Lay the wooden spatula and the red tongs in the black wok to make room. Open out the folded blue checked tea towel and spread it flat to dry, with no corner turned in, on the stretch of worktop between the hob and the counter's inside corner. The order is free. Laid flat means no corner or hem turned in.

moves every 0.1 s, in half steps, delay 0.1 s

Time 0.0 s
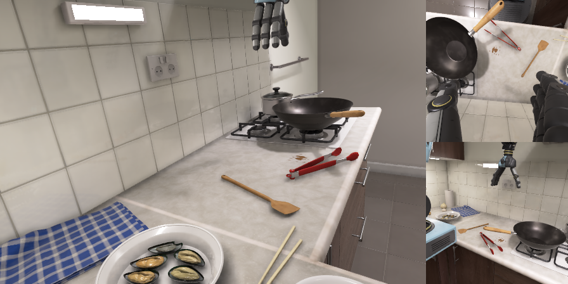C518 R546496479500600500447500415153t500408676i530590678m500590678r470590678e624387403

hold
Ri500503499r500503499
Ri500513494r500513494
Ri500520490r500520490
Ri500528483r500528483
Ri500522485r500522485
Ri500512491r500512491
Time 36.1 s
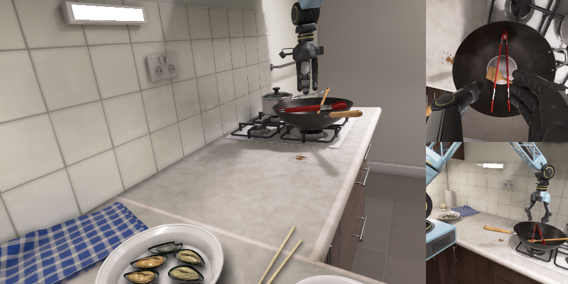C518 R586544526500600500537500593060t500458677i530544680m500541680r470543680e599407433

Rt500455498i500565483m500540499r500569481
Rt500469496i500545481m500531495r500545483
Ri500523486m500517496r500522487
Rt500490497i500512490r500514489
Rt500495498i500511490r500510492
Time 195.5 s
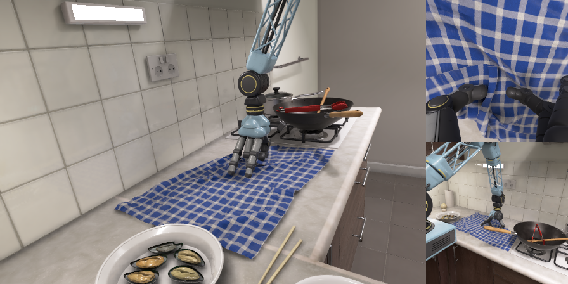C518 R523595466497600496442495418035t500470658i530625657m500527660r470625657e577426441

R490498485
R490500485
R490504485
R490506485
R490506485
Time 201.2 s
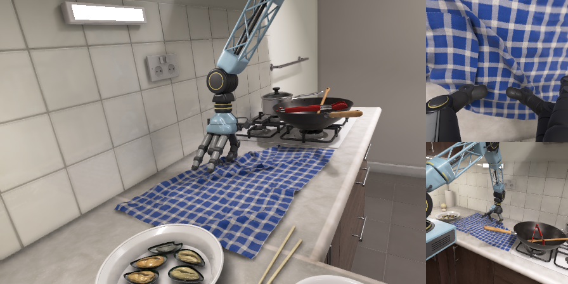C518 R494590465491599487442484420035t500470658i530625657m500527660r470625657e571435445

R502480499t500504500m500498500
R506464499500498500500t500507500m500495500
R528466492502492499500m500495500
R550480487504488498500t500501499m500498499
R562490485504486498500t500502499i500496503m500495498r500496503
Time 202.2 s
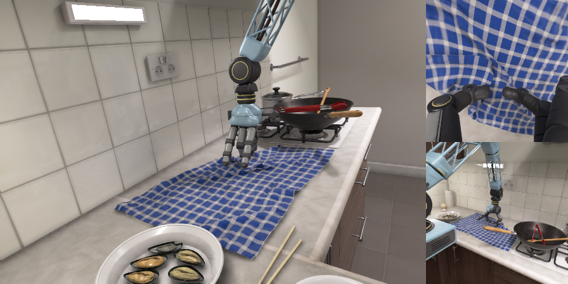C518 R517584459495599491458490410019t500476657i530621660m500518658r470621659e582422441

R538522491t500500501i500505496
R523524492i500503497
R510516497
hold
hold
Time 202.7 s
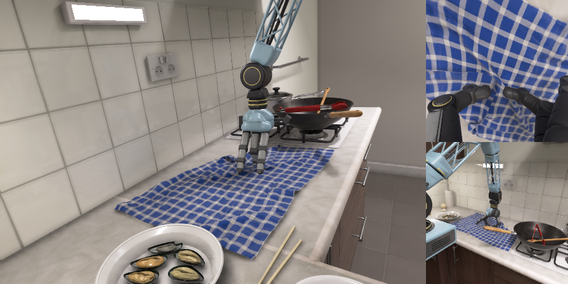C518 R524589458496600492461491408022t500476658i530624657m500521660r470624657e583421441

hold
R503508501500502500500
R506516503500506500500
R505522502500506500500
R503520501
R503520501e487512500
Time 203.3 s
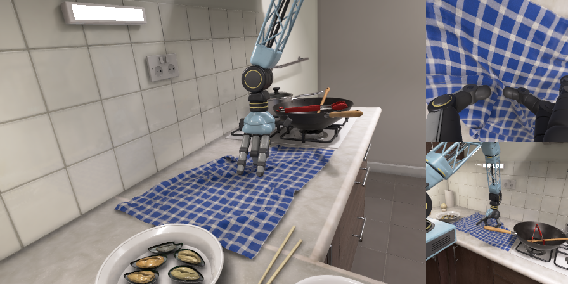C518 R525592458496600492458491410022t500476658i530624657m500522660r470624657e582423442

R501518502
R500512500
hold
hold
hold
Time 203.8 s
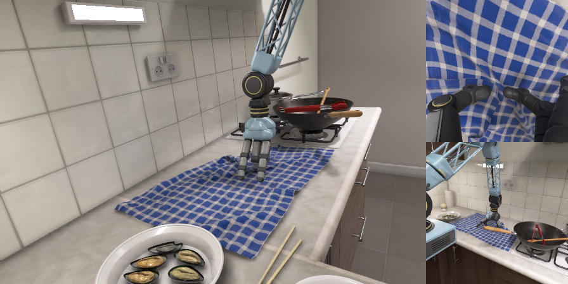C518 R525596458496600492458491410022t500476658i530624657m500522660r470624657e580425443

Rt500502500m500498500
Rt500505500m500495500
R500500500t500505500
Rt500504500m500495500
Rt500503500m500495500
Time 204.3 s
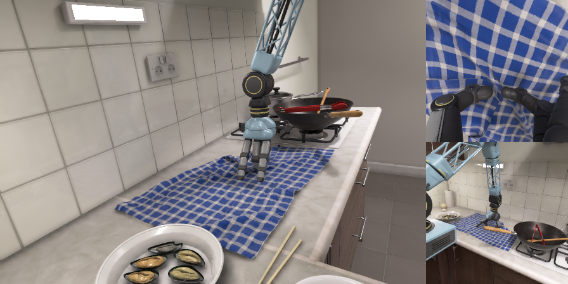C518 R525596458496600492458491410014t500480658i530624657m500517660r470624657e580425442

Rt500503500m500495500
Rt500503500m500495500
Rt500504500m500495500
Rt500504500m500495500
Rt500504500m500495500
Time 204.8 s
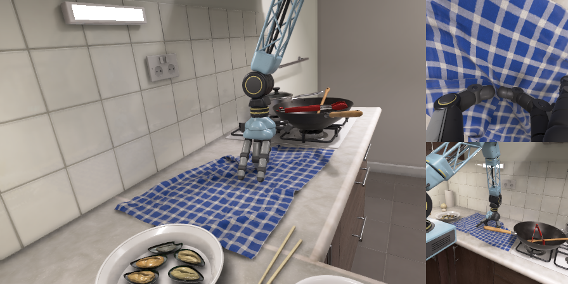C518 R525596458496600492458491410003t500484658i530624657m500510660r470624657e580425442

Rt500504500m500495500
Rt500505500m500495500
Rt500506499m500497499
Rt500504497i500499501m500494496r500499501
Rt500506495i500493506m500489493r500495504
Rt500508494m500485491r500492506
Ri500492506r500492506
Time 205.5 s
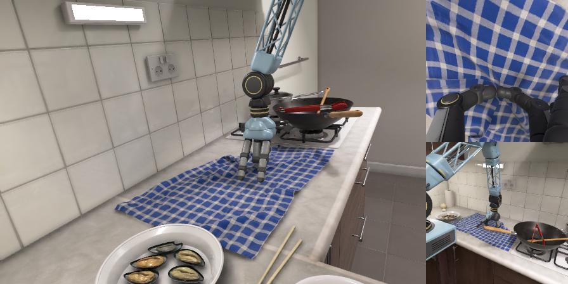C518 R525596458496600492458491410000t500488659i530621660m500508661r470621659e580425442

Ri500492506r500492506
Ri500492506r500492505
Ri500492505r500492505
Ri500492505r500492505
R500498500i500492505r500494504
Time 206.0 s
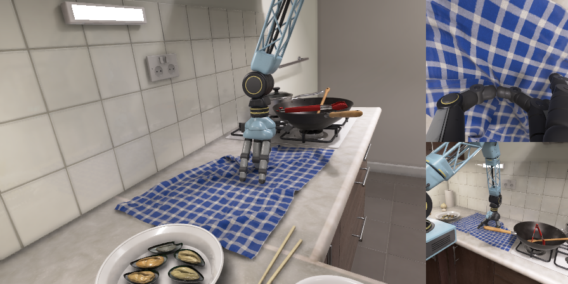C518 R525596458496600492458491410000t500488658i530609669m500507660r470609668e580425442

R499484503i500492505r500494504
R499470507i500492505r500494504
R499460514i500494503r500493504
R497458520i500497501r500493504
R496462522r500494503
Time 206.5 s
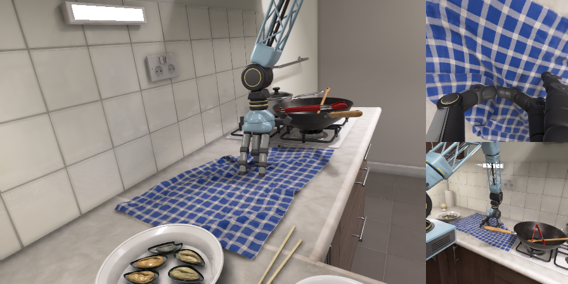C518 R525589460496600492458491410000t500488658i530598675m500507660r470599674e583422441

R497470520i500498501
R498482513i500497501
hold
hold
hold
R496486514502492495500
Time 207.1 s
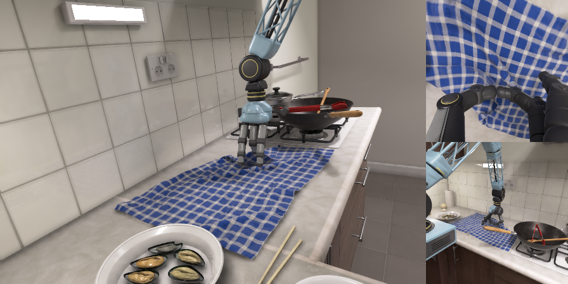C518 R524584464496600492458491410000t500488658i530594676m500507660r470595676e587419441

R492472527502484490500
R486462537501480486500
R486458542500476484500
R484456542502474483500
R485458544502474483500
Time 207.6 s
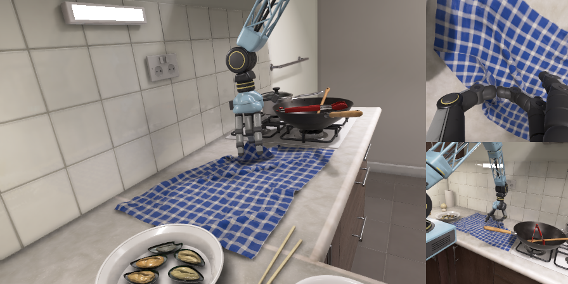C518 R522575472508599493474495404000t500488658i530594676m500507660r470595676e585420441

R483464545502474483500
R482470551503474485500
R481474553503474485500
R481478553502474483500
R482486555502474483500
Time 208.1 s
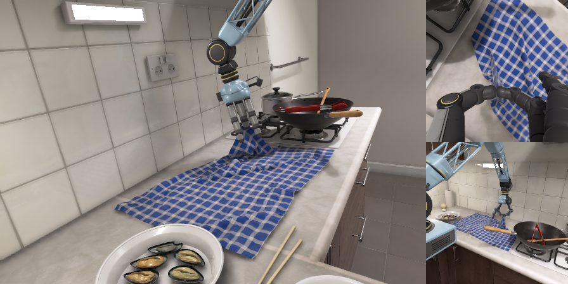C518 R517566486524597499498499400000t500488658i530594676m500507660r470595676e580425442

R481492558504476486500
R481498558506478490500
R483502557505480493500
R481508558505482497500
R483514557508486502500
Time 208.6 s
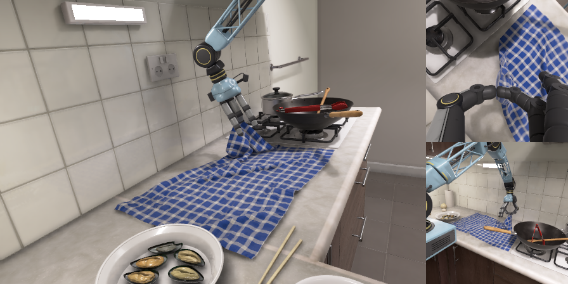C518 R513564500533594507518501402000t500488658i530594676m500507660r470595676e573435446

R485516556508488507500
R485520553507490510500
R486522555508490511500
R487524552508492511500
R488520545507492512500
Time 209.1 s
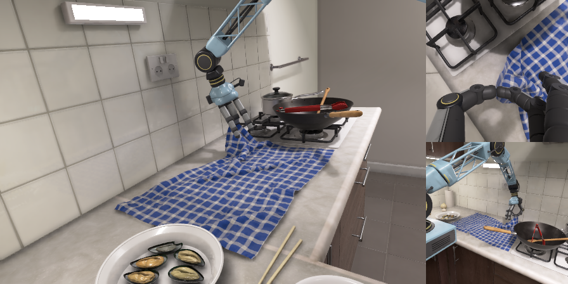C518 R508570517525595517529509405000t500488658i530594676m500507660r470595676e572441451

R491516534506494511500
R496508518
hold
hold
R502500499
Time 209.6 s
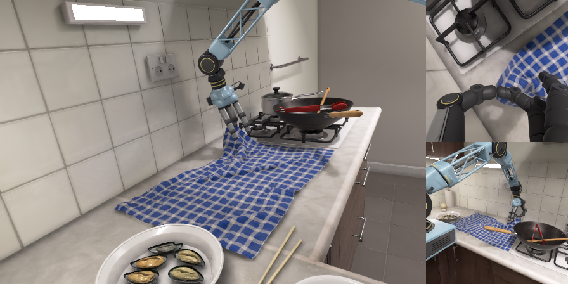C518 R506573523519596520531513406000t500488658i530594676m500507660r470595676e573444454

hold
hold
hold
R498504522499500503500
R497510545498502508500
R497516558497502511500
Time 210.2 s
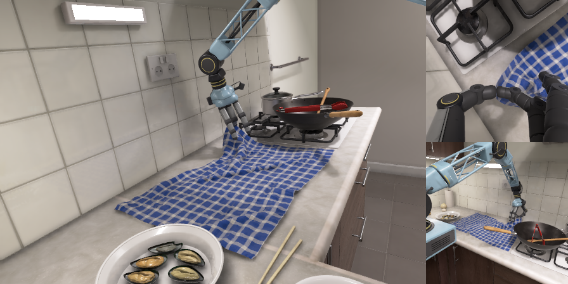C518 R506573526518596520531514406000t500488658i530594676m500507660r470595676e573445455

R496518561498502513500
R494522557498502513500
R497528554498502513500
R499528546497502511500
R498522535498500508500
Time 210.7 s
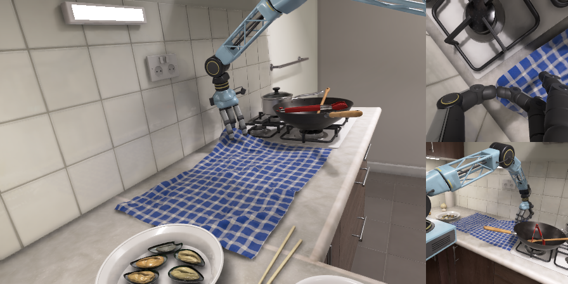C518 R505579541509598517527514405000t500488658i530594676m500507660r470595676e577455465

R500512521501500506500
hold
hold
R500498500500500500500
hold
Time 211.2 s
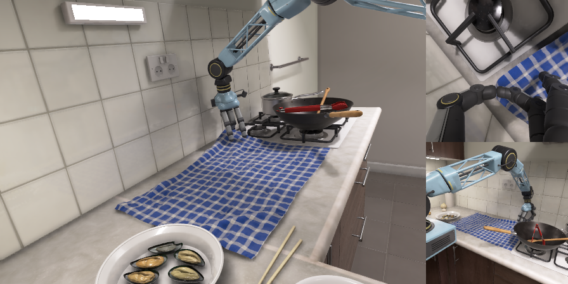C518 R504582545505599516526514405000t500488658i530594676m500507660r470595676e579459468

hold
hold
R500480496
R502462490501500497500
R501448486
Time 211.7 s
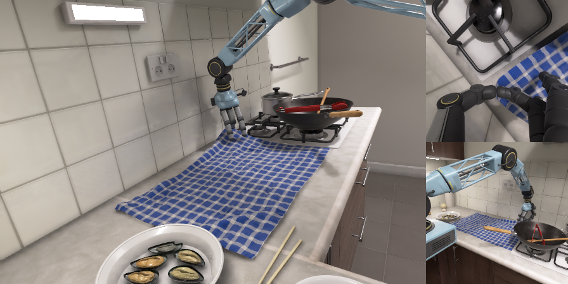C518 R504579545505599516526514405000t500488658i530594676m500507660r470595676e579458468

R501450481500500496500
R501450481500500496500
R502452478500500496500
R502456478
R502466483501502497500
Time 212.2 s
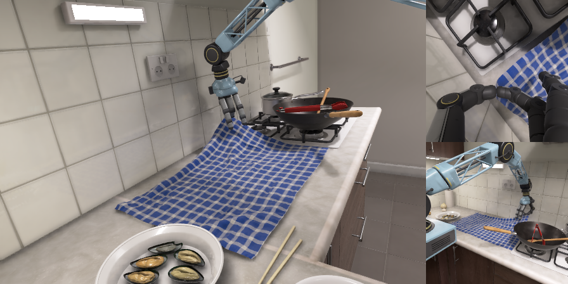C518 R505566540508598517527514405000t500488658i530594676m500507660r470595676e580448463

R502480492
R501494497499500498500
hold
hold
hold
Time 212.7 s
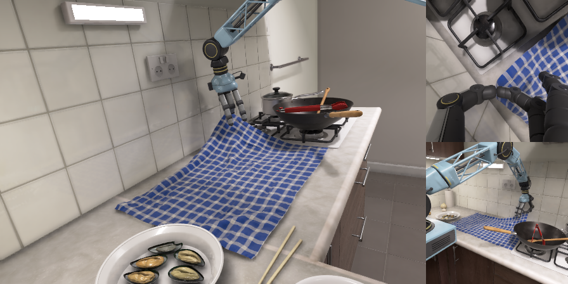C518 R505562538510598516527513405000t500488658i530594676m500507660r470595676e580445461

hold
hold
R496516509501502502500
R493534517499506503500
R493548524500508504500
R492552527500508504500
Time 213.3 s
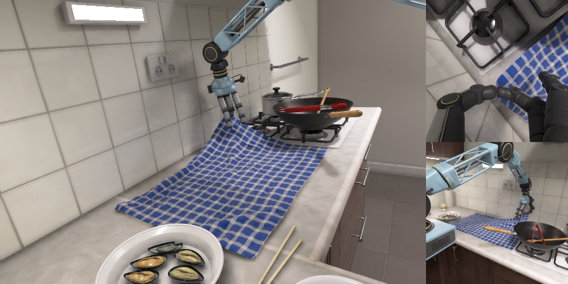C518 R504567540509598516524513404000t500488658i530594676m500507660r470595676e579449463

R492550523499508507500
R492548518499508507500
R494546514500508504500
R495544512500508504500
R494540510500506504500
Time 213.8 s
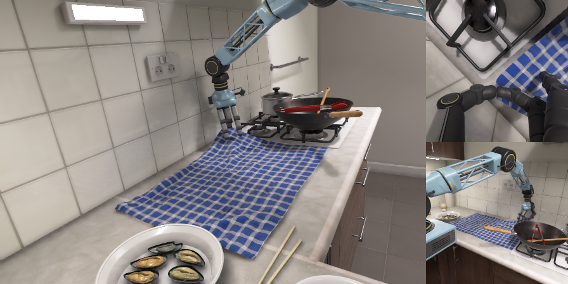C518 R502581546506599515515514402000t500488658i530594676m500507660r470595676e577460468

R496534509500504504500
R497518504
hold
hold
hold
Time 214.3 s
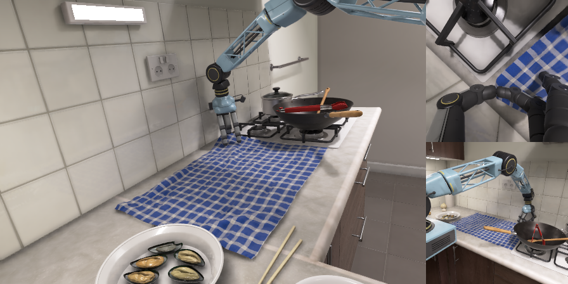C518 R501587547504599514513514402000t500488658i530594676m500507660r470595676e576465470

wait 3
Ri500501500m500487493
Rt500503497i500508496m500494495r500508496
Rt500494499i500520489m500506499r500517491
Rt500488500i500522487m500514500r500522487
Rt500488500i500519487m500515500r500519487
Ri500513490r500514489
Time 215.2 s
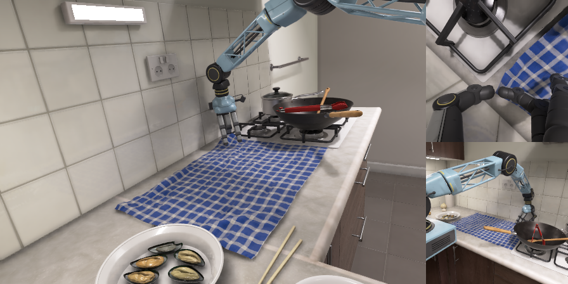C518 R501586547504599514513514402011t500481658i530615665m500515660r470613666e576465469

Rt500496500i500508493m500505500r500509493
Rm500501500
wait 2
Rr500502498
Rr500502498
hold
R499496498500502500500
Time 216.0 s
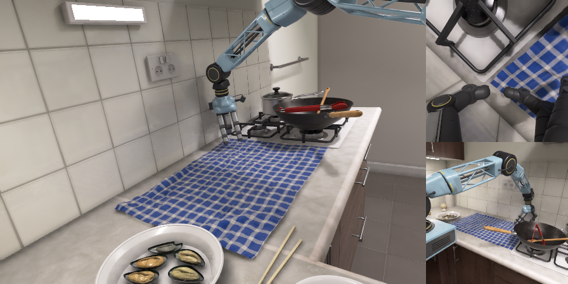C518 R501586547504599514513514402025t500475658i530625657m500523660r470623659e576465469

R499482489498504501500r500503497
R496464475494504501500
R487454459492506502500
R477456444495510503500
R462470429495512503500
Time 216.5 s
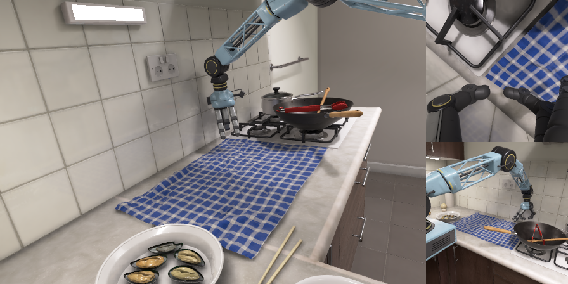C518 R499579541503599510508510401025t500475658i530625657m500523660r470623659e577460468

R452480419495514503500
R447490413497514504500
R443492410497514504500
R441492407497514504500
R440494409497514504500
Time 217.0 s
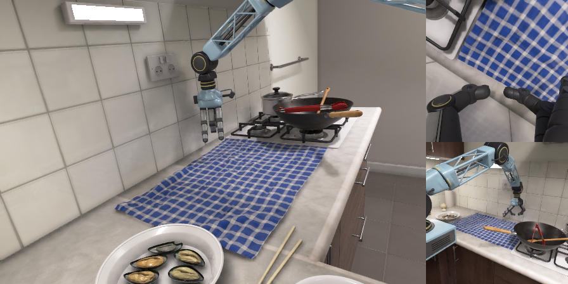C518 R485575518501600508495508400025t500475658i530625657m500523660r470623659e571451458

R443496410497514504500
R443494410497514504500
R443494410497514504500
R442496409497514504500
R442498409497514504500
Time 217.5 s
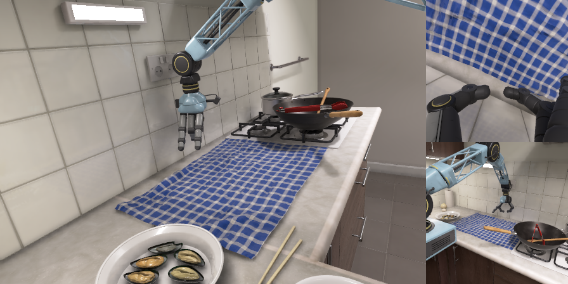C518 R469573493498600506481506402025t500475658i530625657m500523660r470623659e562448446

R440502409497514504500
R440508409497514504500
R439512412497514504500
R439512412498514505500
R439514415498514505500
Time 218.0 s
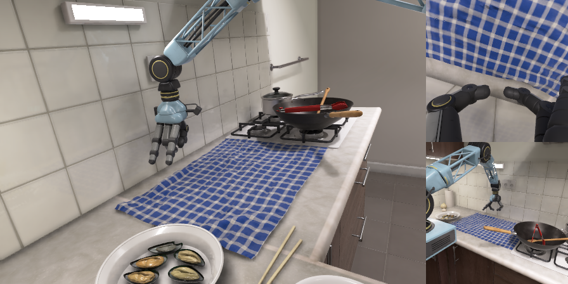C518 R453575468496600504467503406025t500475658i530625657m500523660r470623659e552449434

R439514412498514505500
R439516412497514504500
R438514413497514504500
R439516412498514505500
R439516412498514505500
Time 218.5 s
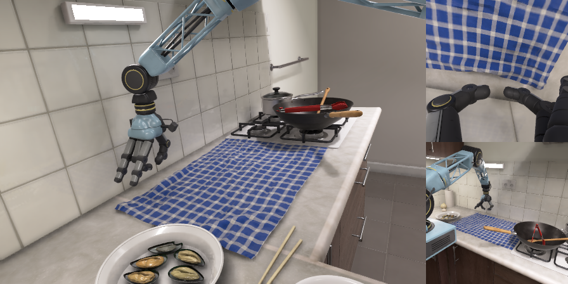C518 R436579444493600503454500411025t500475658i530625657m500523660r470622659e542456421

R440514414498512505500
R443514419499512503500
R449514425499512503500
R459510440498510505500
R472506460
